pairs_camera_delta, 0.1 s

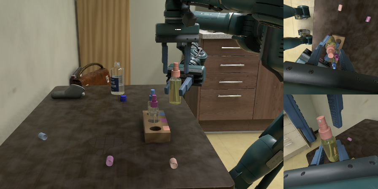R 92 -12 798, -43 50 -75, -89 -12 43, 31. L 93 -70 786, 1 96 28, -100 1 -1, 46. Base. Camera 1111, 0 -96 -29

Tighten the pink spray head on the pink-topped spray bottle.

R: position x=+0 y=+0 z=+0 grip=-8 | L: position x=+0 y=+7 z=+2 rotation rx=+0.0 ry=-0.1 rz=+0.0 | base forward=+0 left=+0 turn_left=+0.0
